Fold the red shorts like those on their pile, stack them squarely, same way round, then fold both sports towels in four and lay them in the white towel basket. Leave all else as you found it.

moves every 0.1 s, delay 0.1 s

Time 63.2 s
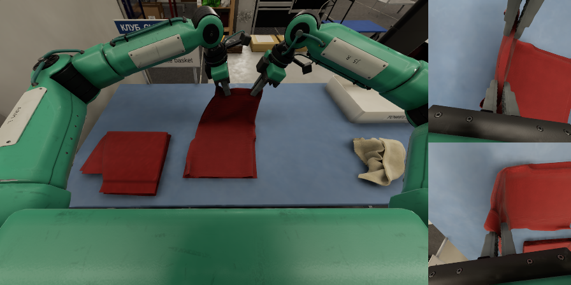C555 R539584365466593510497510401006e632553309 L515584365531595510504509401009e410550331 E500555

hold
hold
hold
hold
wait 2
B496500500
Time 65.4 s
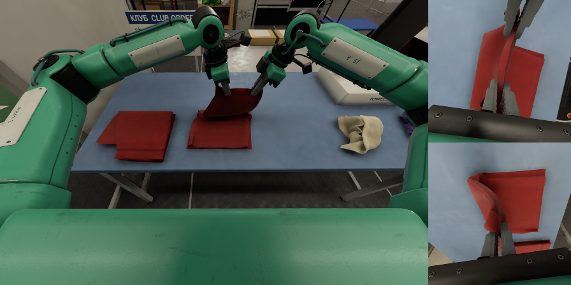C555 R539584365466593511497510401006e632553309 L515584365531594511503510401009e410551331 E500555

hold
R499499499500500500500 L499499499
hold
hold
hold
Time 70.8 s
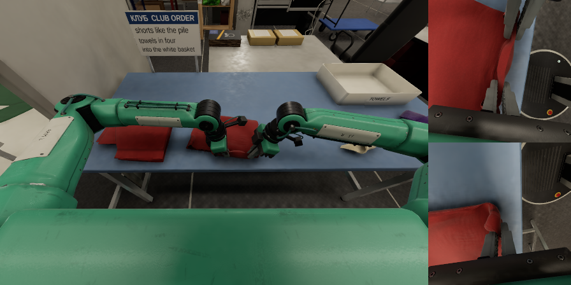C555 R537625320466594497501497400007e644570293 L515625321531595496499497400009e404575327 E500555

hold
hold
R499500501499499500506 L499500501499501500510
R499500503498499500518 L499499503498501500516
R499500503498499500500 L499499503497500500500
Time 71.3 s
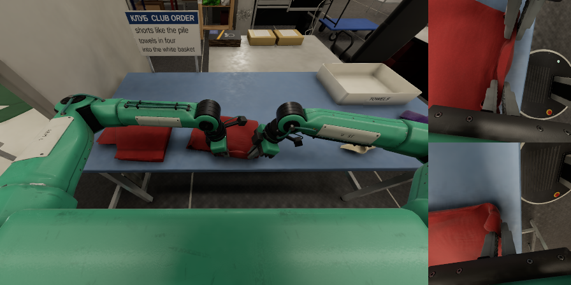C555 R537625320466594496502496400013e643570294 L515625321531595496498496400017e404575327 E500555

R499499502498499500513 L499499502497500500513
R499499501498499500500 L499500501498501500500
R499499501497499500512 L500500500498501500512
R499499500497499500500 L500500500498501500500
R500499499498499500506 L499499499498501500506
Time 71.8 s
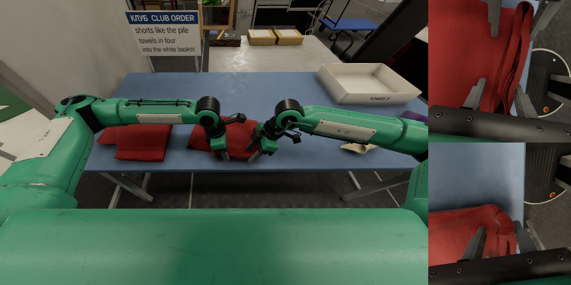C555 R537625322466594491504492400050e642571295 L515625323531595491497491400050e404575327 E500555

R500500497498499500500 L499499498498501500500
R499500496 L499499496
R499500493499500500500 L500500493499500500500
R499500489 L499501489
R500501484499500499500 L499501484499500499500
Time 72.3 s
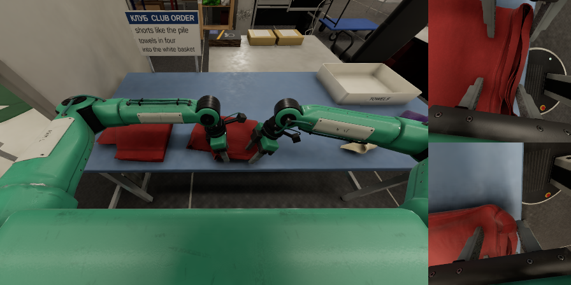C555 R537625321466593488505489401056e642571295 L515625322530594488496488401056e404576327 E500555

R500501482 L499501481
R499501481 L500501480
R499500481 L500500481
R500500482 L500500482499501500500
R500500484499500500500 L499500484
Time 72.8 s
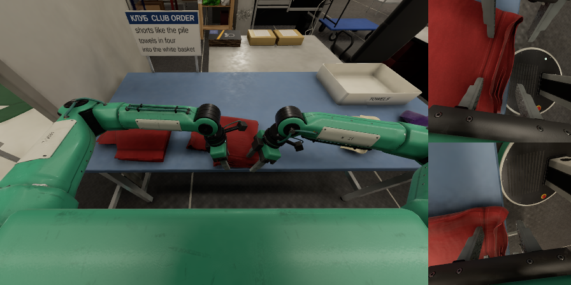C555 R537626312466593487505487401056e644572293 L515626313531594487496487401056e404578326 E500555

R500500485e503497497 L500500484
R500500485 L500500484
R500499485 L500500484
R499499486 L499500485e502498501
R500500488 L498499488e501499500
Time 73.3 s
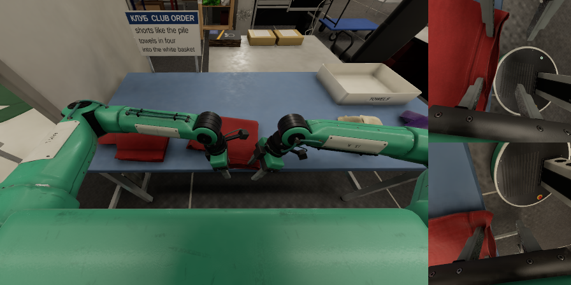C555 R537626304466593486505487401056e646571290 L515626305531594486495487401056e405579326 E500555

R501500489 L497499491e499498500
R502497491501500500500 L495497494501500500500e497499499
R503494494 L494494496
R504490496502500500500 L493490497501499500500
R505486497 L493487497501499500500
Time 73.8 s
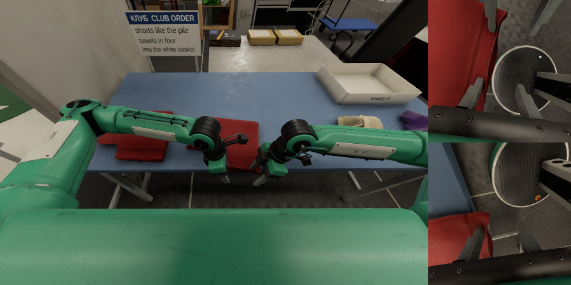C555 R538626299466593487505488401056e647571288 L513625301531594487495488401056e405578326 E500555

R507483498501501500500 L493483497502499500500
R507483499501501500500 L493483497
R504488500 L495488498
hold
hold
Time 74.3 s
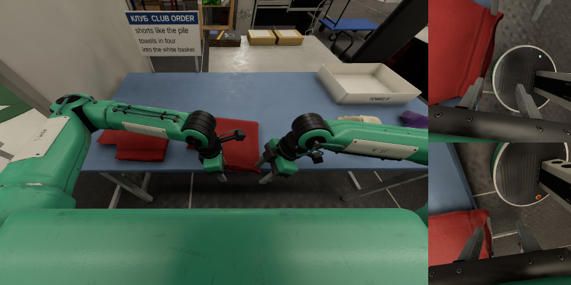C555 R542619299466593489504490401056e650567284 L510619300531594489497490401056e402574327 E500555

R499500499
R499499499 L499499499
R500494501 L498494501501500501500
R500488505501500499503 L496488504501500501503
R501485507 L494484506501500501500
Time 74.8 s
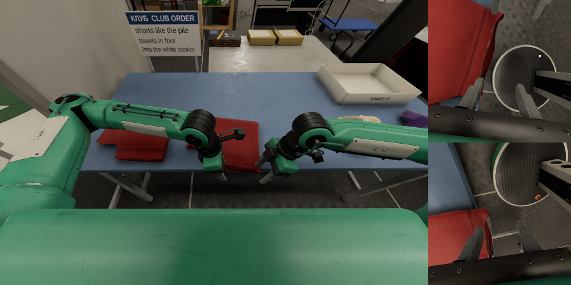C555 R542618299466593489504490401056e650566284 L510617300531595489497490401056e402573327 E500555

R500484508501500499500 L493483507501500501500
R500483510501500498500 L493482509501500501500
R500483511501500498503 L493482511501500501503
R500484514 L492484514501500502500
R500485516501500499500 L492486516501500502500
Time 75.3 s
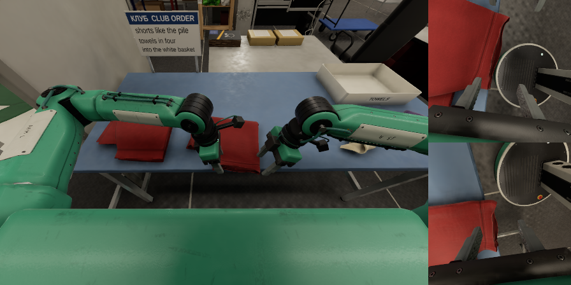C555 R542609304468594491503491400062e649563287 L507609305529595491497491400062e400567327 E500555

R500488520501500498500 L492489520
R499490524501500498503 L491491525501499501503
R498492529500500498500e489494516 L489492531501500502500
R496492534500500498500 L489493536501500502500e492491497
R496493538501500498500 L488493539500500502500
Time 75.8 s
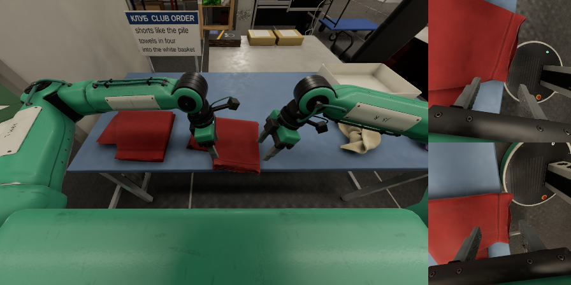C555 R543603316471595491503492400065e646560292 L503603317526596492498493400065e396562326 E500555

R495493540501501498500 L488494542501500502500
R495495541501501498500 L489495543501500502500
R496495540501500498504 L489496543501499502504
R496497538501500498500 L490497541501499502500
R496498537501500498503 L491498539501500502504
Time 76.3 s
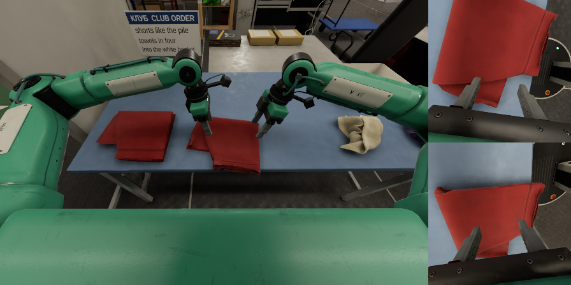C555 R541601337474596492502492400067e638559302 L497601340522597493498493400066e394560325 E500555

R497501534501500498500 L493501536501500502500
R498504531 L494505533e508497504
R498508527501500499500e487501512 L495508530501500501500e509500504
R498509524501500499500 L496509527501500501500e509502504
R497509521501500499500 L498510523500500501500e510505504
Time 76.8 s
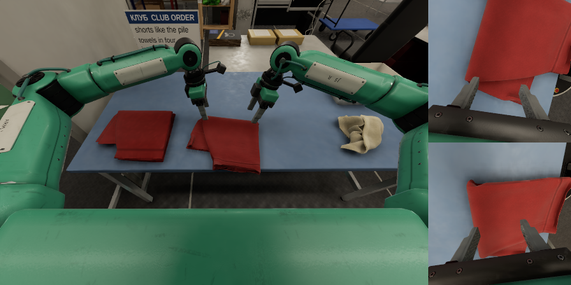C555 R540603355477597492502493400070e630559310 L494602359519598493499493400070e397558326 E500555

R498511519 L498510520
R498510517501501499500 L498510518501500501500
R499509514 L498509516
R499508512500500499500 L499508514
R499507511 L499507512
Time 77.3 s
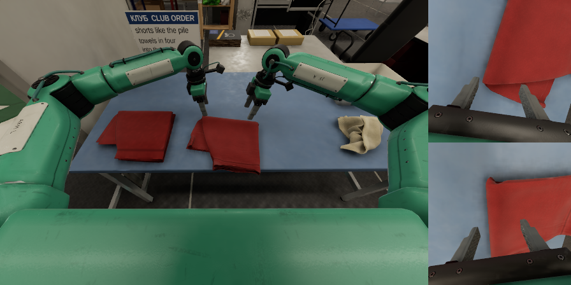C555 R539608365479597493502493400070e625560314 L493608370518598493498494400070e401561327 E500555

R499504507 L499504507500500501500
L500501502
hold
R500499498
L499499499
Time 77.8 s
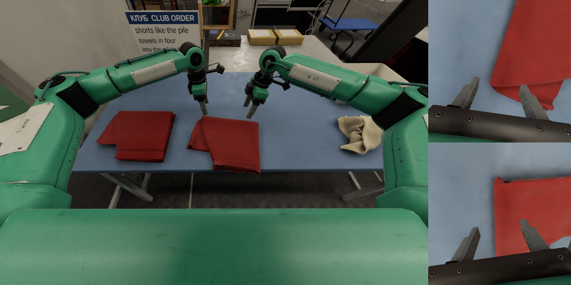C555 R539611368479598493502493400070e623561315 L493611373517598493498493400070e403562328 E500555

hold
R500500497500501499497 L501500498
R503502494500502498500 L504502496499502501500
R505505491499503497500 L507505494498504502497
R507508489497505497500 L509509492498506502500
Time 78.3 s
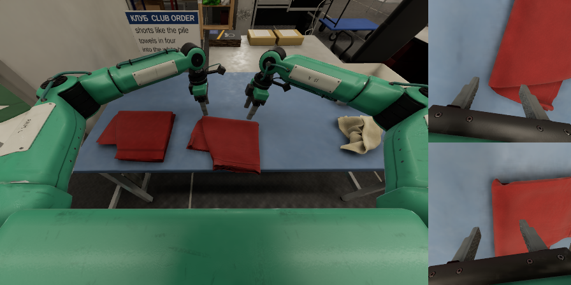C555 R540612367481598493500493400067e624561315 L494611373516598492496493400070e404562329 E500555

R507513489496507496500 L509514492497507503500
R507518490496508495500 L508519492497508503500
R505521492497506495497 L505521495497507503497
R502522495497504497500 L502522497497505502500
R500520498498503498500 L500520498498503501500e507508501
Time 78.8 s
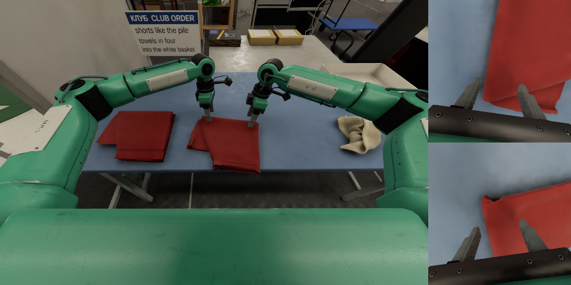C555 R543620362487599489488487402067e625564314 L498621369509598485485487402064e411566330 E500555

R500518499498501499500 L499517499499501501500
R499512499 L499511499
L500505499
hold
hold
